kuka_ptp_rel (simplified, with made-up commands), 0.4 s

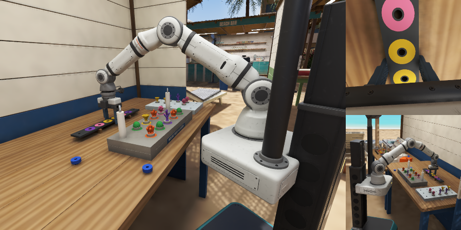R joints -36 51 73 0 57 -84, 595 393 20, 0 0 -100, -87 -50 0, 54. Torso joints 419. Base. Camera -263 633 314, 77 -56 -31, -59 -80 -2

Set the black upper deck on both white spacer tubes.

PTP_REL {A1 0.00, A2 -1.37, A3 -0.37, A4 -0.01, A5 1.71, A6 0.01}
GRIP(43.4)
